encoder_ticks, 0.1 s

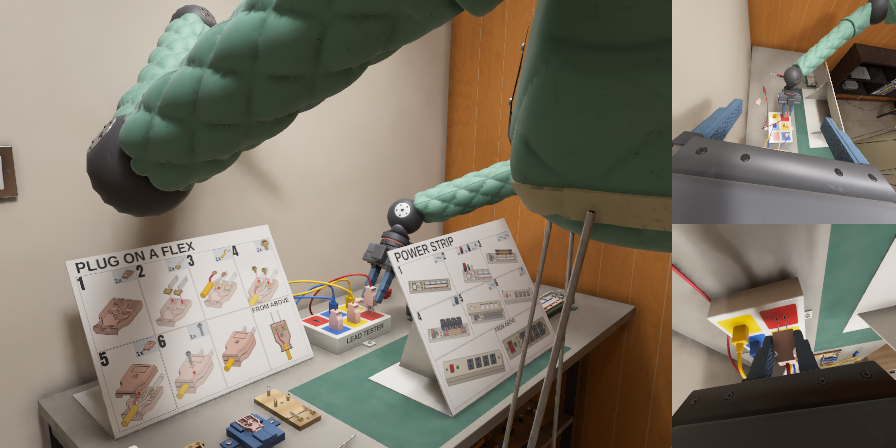R joints -4 65 -25 100 91 -51 -69, 565 -479 86, 16 54 -83, -96 29 0, 27. L joints 59 -2 -50 80 89 -86 131, 730 -334 528, -39 -68 -62, -88 48 2, 110. Torso joints 944. Base. Camera 74 627 517, 46 -86 -21, -88 -47 0
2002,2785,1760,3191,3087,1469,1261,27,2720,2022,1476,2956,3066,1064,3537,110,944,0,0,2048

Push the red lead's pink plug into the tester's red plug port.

2005,2780,1756,3186,3079,1469,1254,0,2720,2022,1476,2955,3066,1064,3536,110,944,0,0,2048
